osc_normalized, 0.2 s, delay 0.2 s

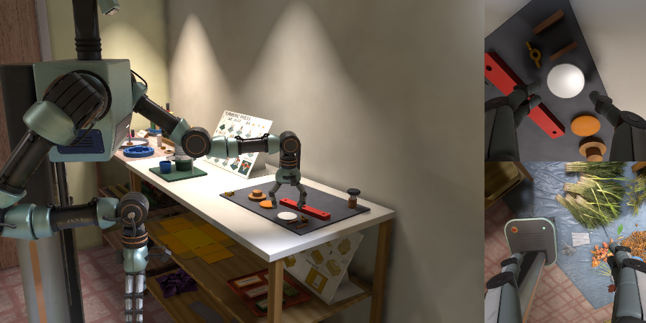R 185 -262 825, 0 -6 -100, 1 -100 6, 126, tips 0 -75 146, 12 74 147, -12 74 147. L 648 217 875, 2 6 -100, -100 -1 -2, 74, tips 0 46 146, 12 -45 147, -12 -45 147. Base. Camera 353 -1167 1426, 9 96 -27, 100 -9 1

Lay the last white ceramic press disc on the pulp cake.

[0.000, 0.000, 0.000, 0.000, 0.000, 0.000, -1.00, 0.000, 0.000, 0.000, 0.000, 0.000, 0.000, 0.000, 0.000, 0.000, 0.000, 0.000, 0.000, 0.000, 0.000, 0.000, -0.18, 0.000, 0.000, 0.000, 0.000, 0.000, 0.000, 0.000, 0.000, 0.000, 0.000, 0.000, 0.000]
